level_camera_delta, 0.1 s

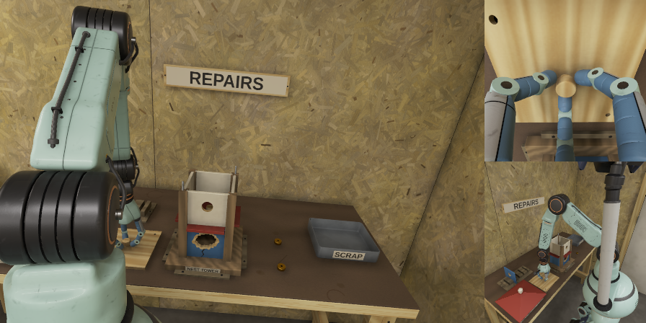R -311 586 717, 0 100 0, 52 0 85, 24, tips 0 -20 146, 18 11 146, -17 10 146. Base. Camera 610, 3 37 93, 100 -9 0

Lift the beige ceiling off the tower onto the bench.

R500500500500500500510t500495500i505502500m496502500 B500500500
